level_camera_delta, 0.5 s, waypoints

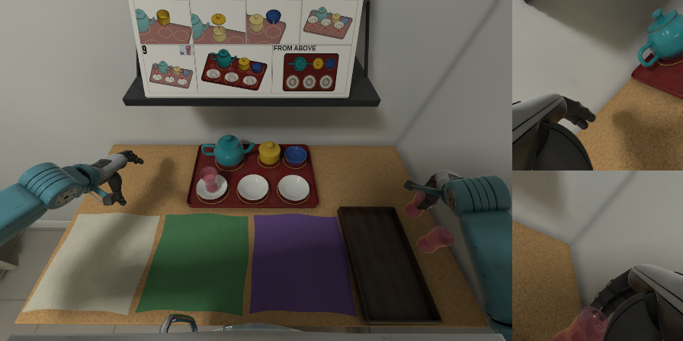R 452 515 310, 8 99 9, 64 -12 76, 42, tips 15 16 124, 21 72 126, 4 73 125. L -357 522 370, 1 99 17, -9 17 -98, 96, tips 16 18 119, 21 -111 121, 4 -112 122. Base. Head 0 52. Camera 615, 0 79 61, 100 0 0

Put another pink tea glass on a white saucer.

R322482561500454500485t500511498i500493499m500496499 L500500500t500500500i500500500m500500500 B500500500
